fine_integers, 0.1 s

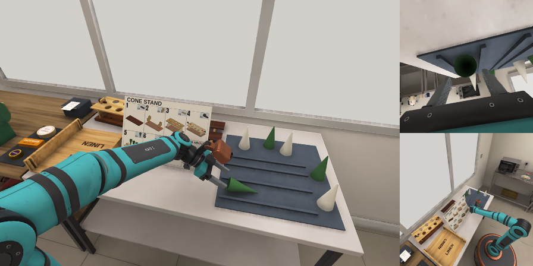R 530 -287 68, 2 -82 -58, 100 3 0, 68. Camera -16 -319 700, 77 18 -61, 24 -97 1
52992,-28672,6791,16216,16652,-8397,6839

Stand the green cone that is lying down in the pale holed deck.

53117,-29082,6267,16185,16675,-8376,6839
